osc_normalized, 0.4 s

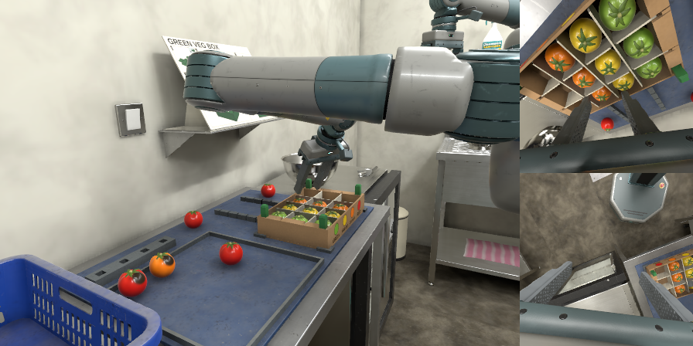R 490 -256 380, 0 0 -100, 0 100 0, 128. L 583 170 123, 53 1 -85, -3 100 -1, 58. Base. Camera -190 709 405, 87 -43 -24, -45 -89 -5

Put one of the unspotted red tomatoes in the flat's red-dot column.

[0.000, 0.000, 0.000, 0.000, 0.000, 0.000, -1.00, -0.062, 0.412, -0.008, -0.141, 0.404, 0.674, 0.09, 0.000, 0.000, 0.000]
